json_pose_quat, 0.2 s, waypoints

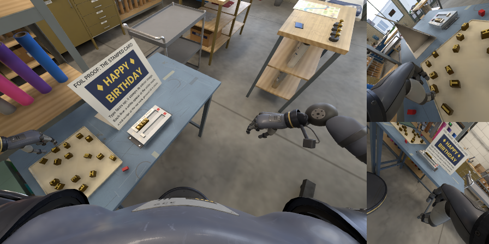R 400 -300 133, 1 5 -100, 34 94 5, 21, tips 15 22 125, 15 72 126, 7 43 74, -10 40 66, -21 39 59. L 338 639 58, 4 -3 -100, -76 65 -5, 21, tips 15 -22 125, 15 -72 125, 6 -44 74, -10 -40 66, -21 -39 60. Base. Camera 118 2 676, 52 2 -85, 3 -100 0
{"right": {"position": [0.400, -0.300, 0.133], "rotation": [0.001, 0.175, 0.984, 0.025], "gripper": 0.021, "thumb": [0.015, 0.022, 0.125], "index": [0.015, 0.072, 0.126], "middle": [0.007, 0.043, 0.074], "ring": [-0.010, 0.040, 0.066], "little": [-0.021, 0.039, 0.059]}, "left": {"position": [0.338, 0.639, 0.058], "rotation": [0.010, -0.418, 0.908, -0.023], "gripper": 0.021, "thumb": [0.015, -0.022, 0.125], "index": [0.015, -0.072, 0.125], "middle": [0.006, -0.044, 0.074], "ring": [-0.010, -0.040, 0.066], "little": [-0.021, -0.039, 0.060]}, "base": [0.000, 0.000, 0.000]}

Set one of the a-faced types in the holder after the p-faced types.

{"right": {"rotation": [0.003, 0.174, 0.984, 0.025], "index": [0.015, 0.072, 0.125], "middle": [0.006, 0.044, 0.074], "ring": [-0.010, 0.040, 0.065], "little": [-0.021, 0.040, 0.059]}, "left": {"position": [0.339, 0.642, 0.054], "rotation": [0.010, -0.406, 0.914, -0.023], "gripper": 0.022, "middle": [0.006, -0.043, 0.075], "ring": [-0.010, -0.041, 0.066]}, "base": [-0.001, 0.000, 0.000]}
